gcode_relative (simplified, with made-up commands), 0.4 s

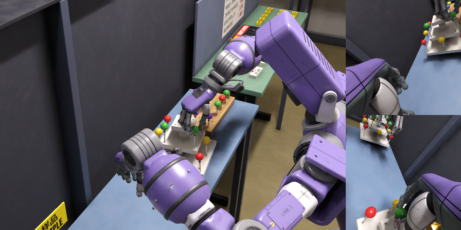R 465 34 196, 0 0 -100, 65 76 0, 19, tips 15 30 125, 24 64 126, 6 64 125, -10 43 56. L 489 360 216, 0 0 -100, -77 64 0, 42, tips 15 -18 124, 24 -75 126, 6 -75 126, -10 -41 66. Camera 50 1063 980, 36 -75 -55, -90 -44 2

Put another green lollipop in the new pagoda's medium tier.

T1 G91 G1 X-1.5 Y4.0 Z-4.1 A-0.8 B-2.4 C0.0 S3.6
T2 G91 G1 X0.0 Y0.0 Z0.0 A0.0 B0.0 C0.0 S42.2
